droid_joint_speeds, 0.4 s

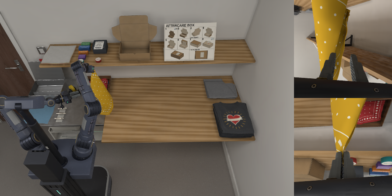R joints 5 9 38 68 -48 81 23, 511 -235 1341, 63 -15 -76, 8 99 -13, 2. L joints 20 32 56 121 -17 -18 -29, 465 -82 1138, 54 -82 -18, 83 55 1, 27. Torso joints 519. Base. Camera -742 -705 2449, 66 3 -75, 1 -100 -3

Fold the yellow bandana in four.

[0.00, 0.00, 0.00, 0.00, 0.00, 0.00, 0.00, 1.00, 0.00, 0.00, 0.00, 0.00, 0.00, 0.00, 0.00, 0.75, 0.000, 0.000, 0.000, 0.000]
